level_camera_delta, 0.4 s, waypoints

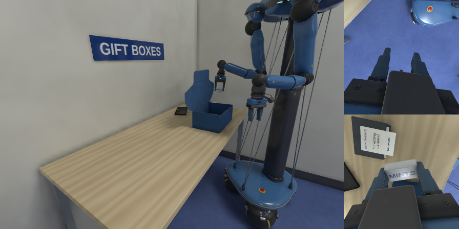R 424 252 1468, 0 99 15, 96 4 -29, 59. L 476 335 893, 0 100 0, 99 0 17, 44. Base. Camera 471, -1 31 95, 100 4 0

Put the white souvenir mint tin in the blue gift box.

R515506391489448498489 L500500500 B500500500
